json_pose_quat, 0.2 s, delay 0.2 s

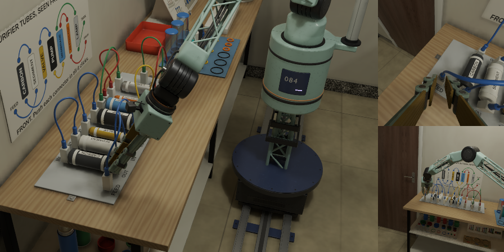R 1040 -482 114, 23 -48 -85, -91 -42 -1, 24. Base. Camera 2062 -25 1075, -79 -18 -59, -26 96 5
{"arm": {"position": [1.040, -0.482, 0.114], "rotation": [0.146, 0.808, -0.520, 0.237], "gripper": 0.024}, "base": [0.000, 0.000, 0.000]}

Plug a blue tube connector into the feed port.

{"arm": {"position": [1.069, -0.431, 0.152], "rotation": [0.148, 0.809, -0.519, 0.234]}}
